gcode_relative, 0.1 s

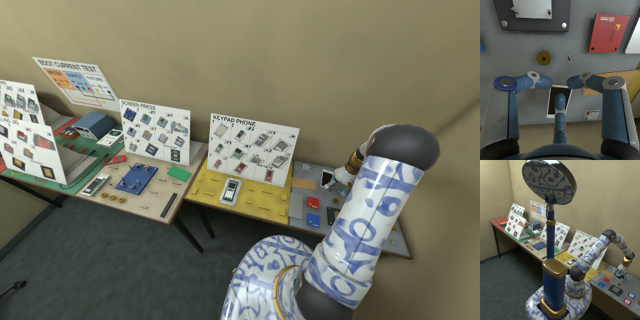R 505 -148 49, -5 8 -100, 47 88 4, 25, tips 0 -21 132, 18 10 133, -18 10 133. Base. Camera 14 171 727, 62 17 -77, 27 -96 0

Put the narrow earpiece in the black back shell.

G91 G1 X-4.5 Y4.8 Z-3.3 A3.1 B2.0 C0.3 S25.6
M100 (base) -0.1 0.3 0.0
